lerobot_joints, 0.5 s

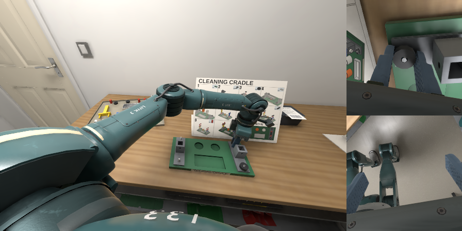R joints -4 124 31 112 132 -98 36, 329 -319 322, 0 0 -100, 0 -100 0, 110. L joints 88 4 -96 58 -88 84 153, 553 5 40, 0 0 -100, -99 -16 0, 29. Torso joints 321. Base. Head 34 37. Camera 102 48 463, 66 44 -60, 55 -83 0
{"right_j1.pos": -4.1, "right_j2.pos": 124.3, "right_j3.pos": 31.3, "right_j4.pos": 111.9, "right_j5.pos": 131.5, "right_j6.pos": -97.5, "right_j7.pos": 35.7, "right_grip.pos": 100, "left_j1.pos": 87.9, "left_j2.pos": 4.3, "left_j3.pos": -96.4, "left_j4.pos": 58.0, "left_j5.pos": -88.5, "left_j6.pos": 83.6, "left_j7.pos": 152.9, "left_grip.pos": 26, "t1.pos": 320.8, "forward.pos": 0.0, "left.pos": 0.0, "turn_left.pos": 0.0, "pan.pos": 33.5, "tilt.pos": 37.2}

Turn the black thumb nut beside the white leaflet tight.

{"right_j1.pos": -4.1, "right_j2.pos": 124.2, "right_j3.pos": 31.3, "right_j4.pos": 111.9, "right_j5.pos": 131.5, "right_j6.pos": -97.5, "right_j7.pos": 35.8, "right_grip.pos": 100, "left_j1.pos": 87.6, "left_j2.pos": 4.5, "left_j3.pos": -95.8, "left_j4.pos": 58.4, "left_j5.pos": -89.1, "left_j6.pos": 83.6, "left_j7.pos": 84.9, "left_grip.pos": 21, "t1.pos": 320.9, "forward.pos": 0.0, "left.pos": 0.0, "turn_left.pos": 0.0, "pan.pos": 33.4, "tilt.pos": 37.1}
